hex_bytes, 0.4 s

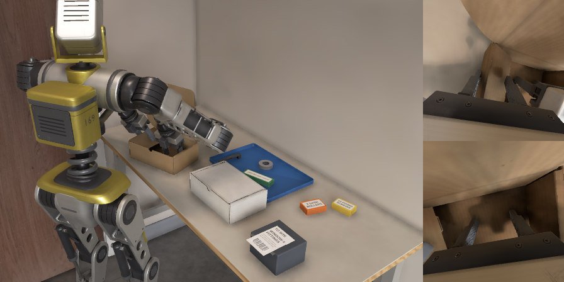R -148 849 1517, 15 97 21, 82 0 -58, 69. L -263 802 1587, 43 86 28, 79 -21 -57, 52. Base. Camera 865, 0 46 89, 100 -1 0

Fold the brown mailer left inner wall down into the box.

8008008008008008005CE81D7778F7A088B5928B2F800800800
